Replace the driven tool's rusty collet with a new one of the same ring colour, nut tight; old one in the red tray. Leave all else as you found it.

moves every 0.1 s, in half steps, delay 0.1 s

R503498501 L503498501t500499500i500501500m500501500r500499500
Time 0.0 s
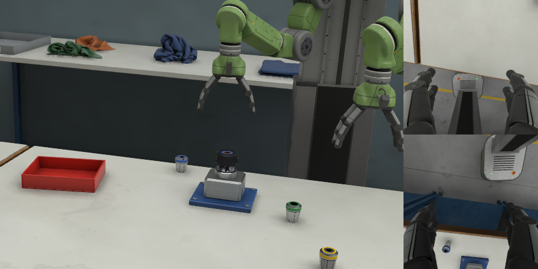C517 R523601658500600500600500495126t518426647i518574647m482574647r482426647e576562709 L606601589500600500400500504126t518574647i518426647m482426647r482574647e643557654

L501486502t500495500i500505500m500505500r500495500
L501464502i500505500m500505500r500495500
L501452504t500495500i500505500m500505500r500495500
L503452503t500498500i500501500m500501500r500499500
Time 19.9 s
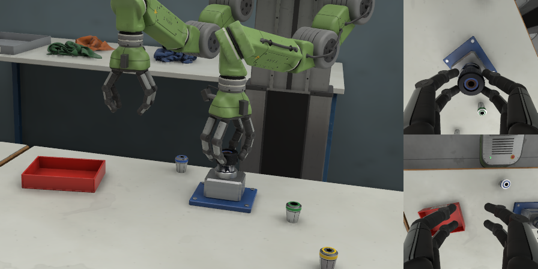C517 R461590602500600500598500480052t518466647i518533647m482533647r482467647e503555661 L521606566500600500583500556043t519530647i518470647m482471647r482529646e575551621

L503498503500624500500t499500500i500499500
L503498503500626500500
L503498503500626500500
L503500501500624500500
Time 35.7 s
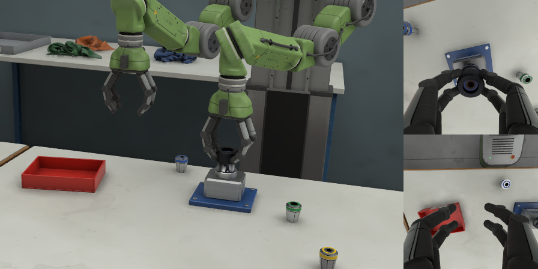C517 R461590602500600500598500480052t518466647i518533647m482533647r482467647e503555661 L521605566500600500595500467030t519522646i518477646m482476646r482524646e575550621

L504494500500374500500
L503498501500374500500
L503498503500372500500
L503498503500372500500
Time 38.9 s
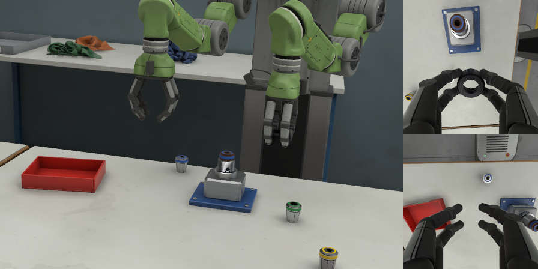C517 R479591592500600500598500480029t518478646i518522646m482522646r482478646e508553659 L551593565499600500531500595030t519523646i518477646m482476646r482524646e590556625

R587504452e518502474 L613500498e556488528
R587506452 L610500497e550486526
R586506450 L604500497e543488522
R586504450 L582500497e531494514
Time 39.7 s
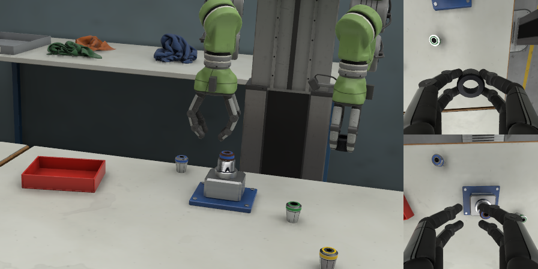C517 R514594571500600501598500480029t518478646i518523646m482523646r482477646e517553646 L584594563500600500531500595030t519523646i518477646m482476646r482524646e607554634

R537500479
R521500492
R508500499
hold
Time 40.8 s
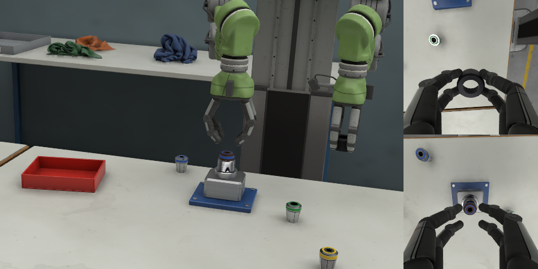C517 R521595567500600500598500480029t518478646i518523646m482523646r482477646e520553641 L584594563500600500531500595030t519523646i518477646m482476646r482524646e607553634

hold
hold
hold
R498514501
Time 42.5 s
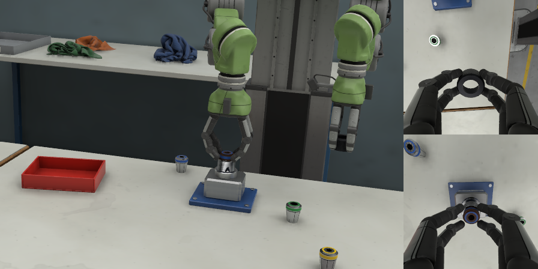C517 R520604566500600500598500480022t518482646i518519646m482519646r482481646e519557642 L584594563500600500531500595030t519523646i518477646m482476646r482524646e606553634

Rt500504500i500495500m500495500r500505500 Li501523491m501525491r501475491
Rt500504500i500495500m500495500r500505500 Li501523491m501525491r501475491
Rt500504500i500498500m500495500r500505500 Li501523491m501525490r501475490
Rt500501500i500497499m500497499r500503499 Li501523491m501525490r501475490
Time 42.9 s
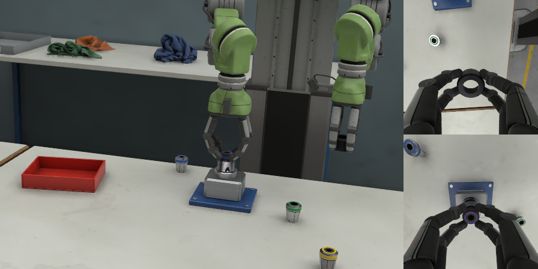C517 R520604566500600500598500480014t518486647i518515647m482515647r482486647e519557642 L584594563500600500531500595029t519523646i518477646m482476646r482524646e606553634

Rt500505498i500490496m500491496r500508497 Li501523491m501525490r501475490
Rt500509496i500484493m500484493r500514494 Li501523491m501525491r501475491
Rt500510495i500482492m500483492r500516492 Li501523491m501525491r501475491
Rm500486494r500513494 Li501523491m501525490r501475490
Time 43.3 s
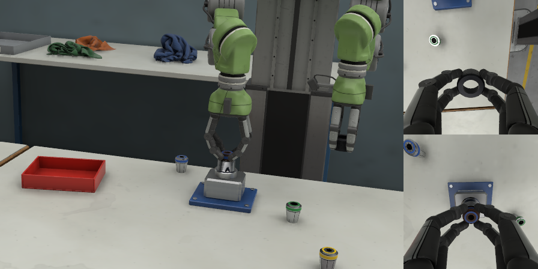C517 R521604566500600500598500480010t519488646i518514646m482512646r482489646e520557642 L584594563500600500531500595029t519523646i518477646m482476646r482524646e606553634

Ri500486494m500488495r500513494 Li501523491m501525490r501475490
Li501523491m501525490r501475490
R499498503 Li501523491m501525491r501475491
Li501523491m501525491r501475491
R499496503 Li501523491m501525490r501475490
R499488503 Li501523491m501525490r501475490
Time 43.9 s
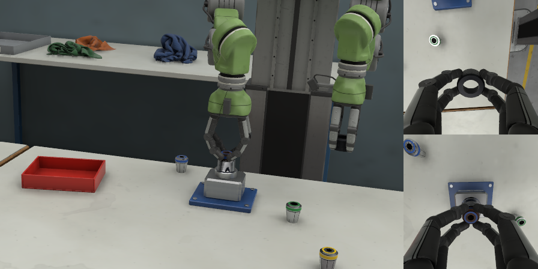C517 R520604566500600500598500480007t519489645i518512646m482511645r482490645e519557642 L584594563500600500531500595029t519523646i518477646m482476646r482524646e607553634

R499478503 Li501523491m501525490r501475490
R499462503 Li501523491m501525491r501475491
R499452503 Li501523491m501525490r501475490
R493450505 Li501523491m501525490r501475490
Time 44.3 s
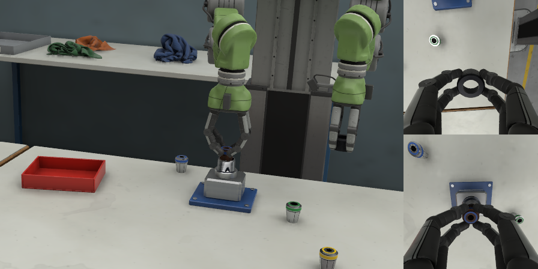C517 R520601566500600500598500480007t519489645i518512646m482511645r482490645e519555642 L584594563500600500531500595029t519523646i518477646m482476646r482524646e606553634

R481458507 Li502523491m502525490r502475490
R456476513 Li502523491m502525490r502475490
R429494516 Li502523491m502525490r502475490
R410508521 Li502523491m502525490r502475490
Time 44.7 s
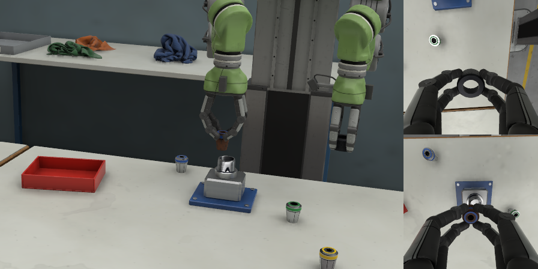C517 R516592567500600500598500480007t519489645i518512646m482511645r482490645e518552641 L584594563500600500531500595029t519523646i518477646m482476646r482524646e606553634

R400510523 Li502523491m502525490r502475490
R397510526 Li502523491m502525490r502475490
R397510526 Li502523491m502525490r502475490
R397510526e464496505 Li502523491m502525490r502475490
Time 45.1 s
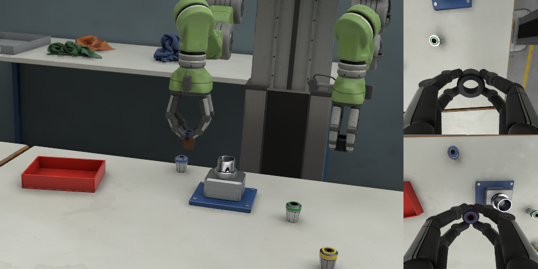C517 R496595571501600500598499480007t519489645i518512646m482511645r482490645e511553644 L584594563500600500531500595029t519523646i518477646m482476646r482524646e606553634

R396510525e462494502 Li502523491m502525490r502475490
R396510525e461494498 Li502523491m502525491r502475490
R396510525e460496496 L501498502i502523491m502525491r502475490
R398508524e457492495 Li502523491m502525490r502475490
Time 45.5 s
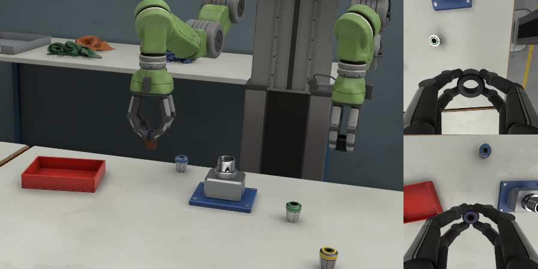C517 R474597576501600500598499480007t519489645i518512646m482511645r482490645e503552645 L584594563500600500531500595029t519523646i518477646m482476646r482524646e607553634

R399510526e456490496 Li502523491m502525490r502475490
R399510526 Li502523491m502525491r502475490
R399512526 Li502523491m502525491r502475490
R406522523 Li502523491m502525491r502475490
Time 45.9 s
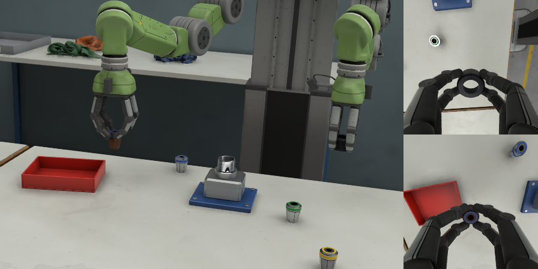C517 R452600581501600500598499480007t519489645i518512646m482511645r482490645e494550644 L584594563500600500531500595029t519523646i518477646m482476646r482524646e606553634

R420534520 Li502523491m502525490r502475490
R447540514 Li502523491m502525490r502475490
R475536507 Li502523491m502525491r502475490
R495522504 Li502523491m502525491r502475490
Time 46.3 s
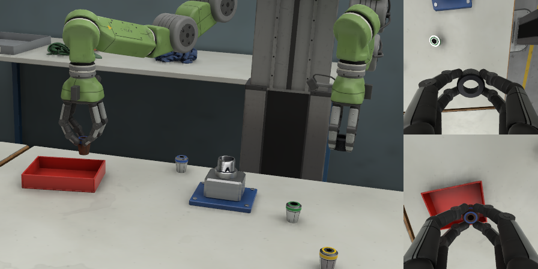C517 R435607584501600500598499480007t519489645i518512646m482511645r482490645e485549643 L583594563500600500531500595029t519523646i518477646m482476646r482524646e606553634

Li502523491m502525491r502475490
Li502523491m502525491r502475490
Rt499508497i501486494m501488495r501513494 Li502523491m502525491r502475490
Ri501486494m501488495r501513494 Li502523491m502525491r502475490
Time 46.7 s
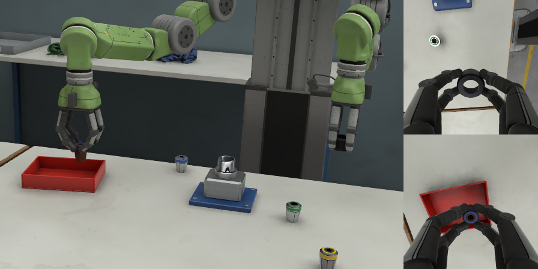C517 R434610585500600500598500480007t519489645i518512646m482511645r482490645e485550643 L584594563500600500531500595029t519523646i518477646m482476646r482524646e606553634

Ri501486494m501488495r501513494 Li502523491m502525491r502475490
Ri501486494m501488495r501513494 Li502523491m502525491r502475490
R504496500i501486494m501488495r501513494 Li502523491m502525491r502475490
Ri501486494m501488495r501513494 Li502523491m502525491r502475490
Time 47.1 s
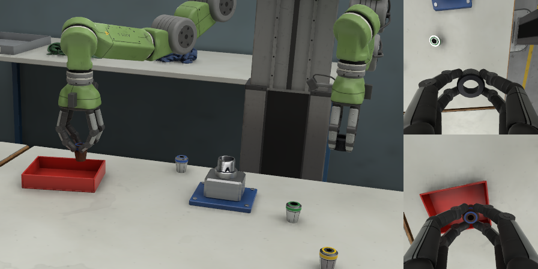C517 R434610584500600500598500480007t519489646i518512646m482511645r482490645e485550643 L583594563500600500531500595029t519523646i518477646m482476646r482524646e606553634

Ri501486494m501488495r501513494 Li502523491m502525491r502475490
Ri501486494m501488495r501513494 Li502523491m502525491r502475490
Ri501486494m501488495r501513494 Li502523491m502525491r502475490
R503508501i501486494m501488495r501513494 Li502523491m502525490r502475490
R503524501i501486494m501488495r501513494 Li502523491m502525490r502475490
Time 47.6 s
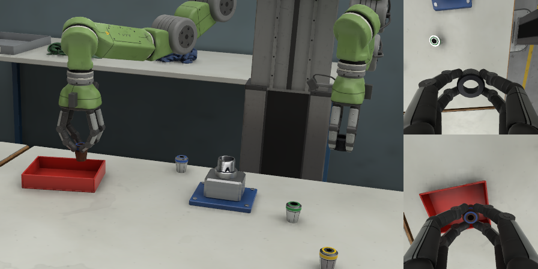C517 R435610584500600500598500480007t519489646i518512646m482511645r482490645e485550643 L584594563500600500531500595029t519523646i518477646m482476646r482524646e606553634

R503540503i502486494m502488495r502513494 Li502523491m502525491r502475490
R503546503i502486494m502488495r502513494 Li502523491m502525491r502475490
R503540501i502486494m502488495r502513494 Li502523491m502525491r502475490
R503526501i502486494m502488495r502513494 Li502523491m502525490r502475490
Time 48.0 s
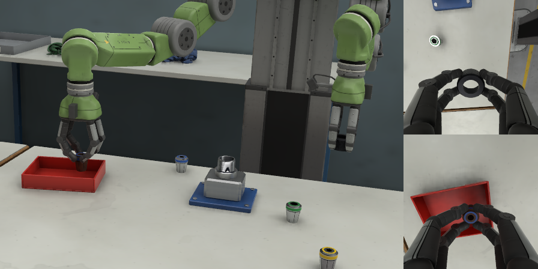C517 R435618584500600500598500480007t519489646i518512646m482511645r482490645e485552643 L584594563500600500531500595029t519523646i518477646m482476646r482524646e606553634

R503516503t499504498i501493497m501494498r501507497 Li502523491m502525490r502475490
Rt500499500i500499500m500499500r500501500 Li502523491m502525491r502475490
Ri500501500m500501500r500499500 Li502523491m502525491r502475490
Rt500499500i500501500m500501500r500499500 Li502523491m502525490r502475490
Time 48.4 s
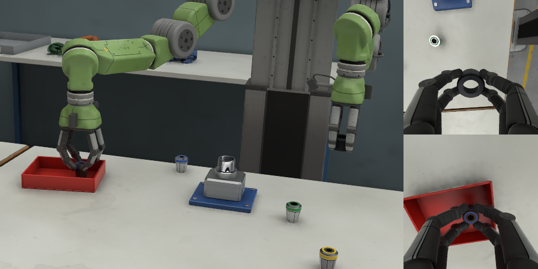C517 R435622584500600500598500480009t519488646i518513646m482511646r482489646e485552643 L584594563500600500531500595029t519523646i518477646m482476646r482524646e606553634

Rt500498500i500502500m500502500r500498500 Li502523491m502525490r502475490
Rt500497500i500503500m500503500r500498500 Li502523491m502525490r502475490
Rt499491500i500509500m500510500r500490500 Li502523491m502525491r502475490
Rt499489500i500510500m500511500r500489500 Li502523491m502525491r502474490
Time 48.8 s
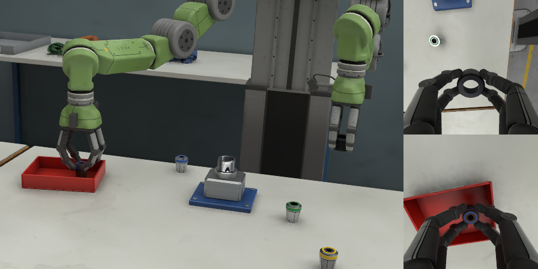C517 R435622584500600500598500480014t519486646i518515646m482514646r482486646e485552643 L584594563500600500531500595029t519523646i518477646m482476646r482524646e606553634

Rt499493500i500507500m500508500r500491500 Li502523491m502525490r502474490
Ri500502500m500503500r500497500 Li502523491m502525490r502475490
Rt500501500 Li502523491m502525490r502475490
Rt500501501 Li502523491m502525491r502475490
